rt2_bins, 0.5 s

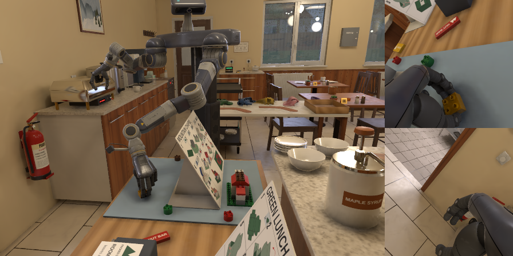R 357 -397 359, 0 0 -100, 72 -69 0, 42, tips 14 18 124, 23 75 125, 6 75 125, -10 40 66, -21 39 60. L 623 232 27, 0 0 -100, -34 -94 0, 28, tips 15 -25 125, 24 -67 126, 6 -68 126, -11 -40 66, -21 -39 60. Base. Camera 1193 949 548, -75 -60 -29, -62 78 -3

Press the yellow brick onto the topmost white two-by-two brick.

0 128 128 128 128 128 128 142 128 128 128 128 128 128 128 128 128 128 128 128 128 128 128 129 128 132 128 128 128 226 130 108 119 126 136 124 127 134 123 129 128 124 129 128 125 128 128 128
